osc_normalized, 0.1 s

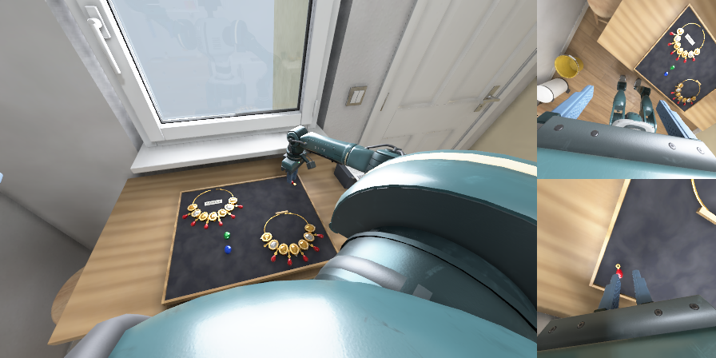R 465 -488 861, 2 0 -100, -19 98 0, 23. L 389 150 1276, 0 0 -100, 0 -100 0, 110. Base. Head -39 44. Camera 93 -52 1402, 56 -46 -69, -63 -77 0

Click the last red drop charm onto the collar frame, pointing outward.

[0.010, -0.016, 0.000, 0.007, -0.004, -0.027, 0.58, 0.000, 0.000, 0.000, 0.000, 0.000, 0.000, -1.00, 0.000, 0.000, 0.000, 0.000, 0.000]
